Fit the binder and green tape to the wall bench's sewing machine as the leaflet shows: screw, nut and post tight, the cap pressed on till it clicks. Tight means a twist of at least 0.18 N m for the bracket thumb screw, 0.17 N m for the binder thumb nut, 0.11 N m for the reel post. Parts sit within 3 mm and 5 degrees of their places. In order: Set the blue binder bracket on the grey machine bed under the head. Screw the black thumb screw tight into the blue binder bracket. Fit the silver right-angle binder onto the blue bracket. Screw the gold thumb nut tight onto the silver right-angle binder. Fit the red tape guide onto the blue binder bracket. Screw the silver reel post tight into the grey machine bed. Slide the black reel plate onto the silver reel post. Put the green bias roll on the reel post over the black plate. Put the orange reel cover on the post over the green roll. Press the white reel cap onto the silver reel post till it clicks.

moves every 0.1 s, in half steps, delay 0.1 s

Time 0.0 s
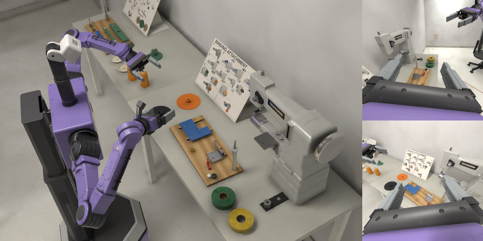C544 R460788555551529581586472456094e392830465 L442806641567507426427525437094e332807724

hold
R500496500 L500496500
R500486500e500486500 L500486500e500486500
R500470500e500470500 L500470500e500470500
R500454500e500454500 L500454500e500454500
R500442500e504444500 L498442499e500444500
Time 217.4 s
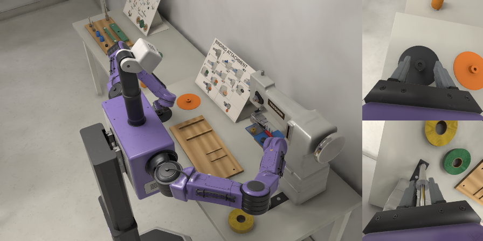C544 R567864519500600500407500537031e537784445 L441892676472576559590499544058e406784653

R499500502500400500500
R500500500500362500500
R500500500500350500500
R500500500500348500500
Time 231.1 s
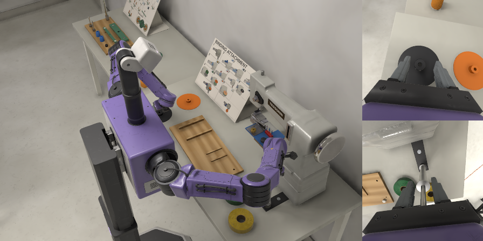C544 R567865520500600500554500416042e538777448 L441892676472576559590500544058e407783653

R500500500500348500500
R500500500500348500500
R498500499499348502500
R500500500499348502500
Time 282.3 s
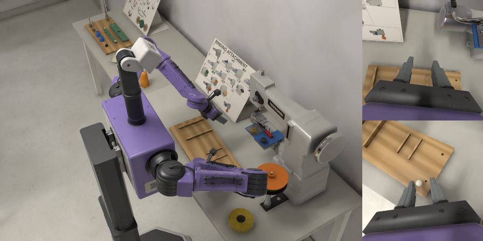C544 R506889557523580555592500461036e541800472 L523865621557578524539499408045e436778651

L457528593503480497500
L466522574502484496500
L474518556502486496500
L484510534
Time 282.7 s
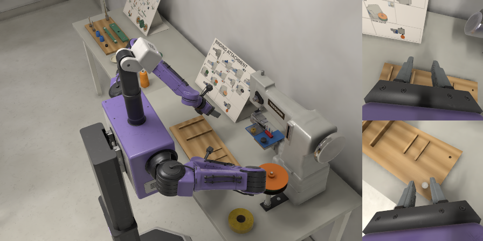C544 R503889560522579557593500464036e540802476 L516870636556577531549500413045e424782654

hold
hold
hold
hold
L500500500
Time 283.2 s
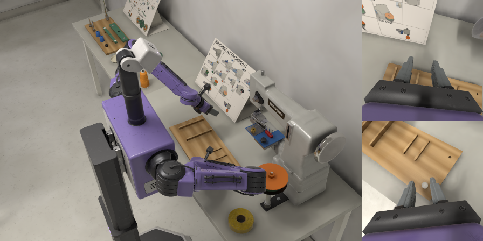C544 R503889560522579557593500464036e540802476 L515871640556576533551500414045e421783654

R500502500
R503514508
R507530514
R509544515
R506552511
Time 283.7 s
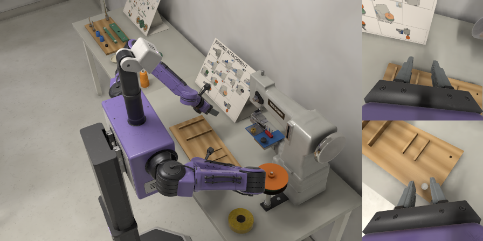C544 R504892561522579557593500464036e540803477 L514871640556576533551500414045e421783654

R502552505
R500544500
R501528498
hold
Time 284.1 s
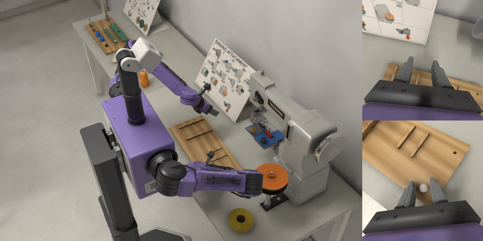C544 R505900562522579557593500464036e538809478 L514871640556576533551500414045e421783654

hold
hold
hold
R500500500500500500464
hold
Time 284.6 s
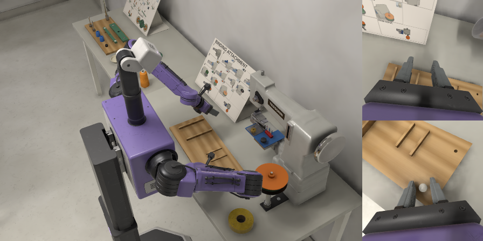C544 R505901562522579557593500464036e538810478 L514871640556576533551500414045e421783654

hold
hold
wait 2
R500474500
R505448498500502500500
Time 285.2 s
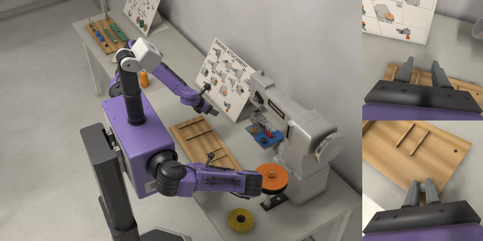C544 R505901562522579557593500464019e538810478 L514871640556576533551500414045e421783654

R522416490500508500500
R542402480500514500500
R563394469500520500500
R577394463500524500500
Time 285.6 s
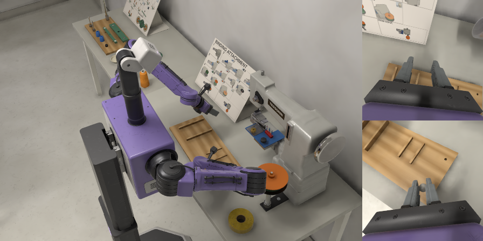C544 R509888560524579556592500460019e540802475 L514871640556576533551499414045e421783654

R586396458500528500500
R589400455498528499500
R593404452498530499500
R593406451498530499500
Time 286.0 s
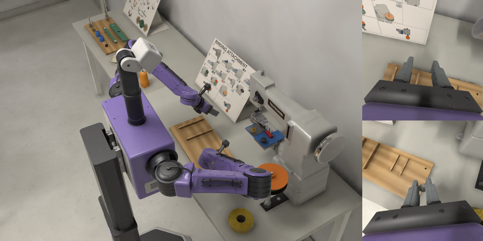C544 R523871553532579551585500447019e542788462 L515871640556576533551500414045e421783654

R595408447500532500500
R597410443500532500500
R597414439500534500500
R597418437500534500500
